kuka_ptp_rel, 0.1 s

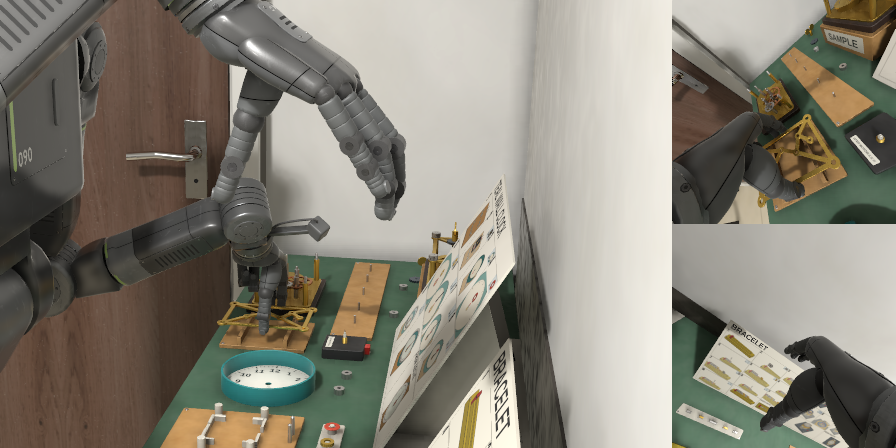R joints 77 69 -37 109 -104 99 -149, 429 -372 434, 0 0 -100, 100 0 0, 96, tips 15 -12 123, 21 106 124, 4 106 125, -13 107 122, -28 104 102. L joints -12 5 7 126 -34 -107 72, 259 376 40, 0 2 -100, 0 -100 -2, 82, tips 15 2 124, 24 -95 125, 6 -96 125, -10 -41 59, -22 -41 53. Torso joints 387. Base. Camera 540 -1077 621, -12 95 -28, 99 13 2

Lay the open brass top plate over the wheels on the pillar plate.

L: PTP_REL {A1 -0.11, A2 0.29, A3 -0.05, A4 0.42, A5 0.32, A6 0.05, A7 -0.54}
L: GRIP(67.1)
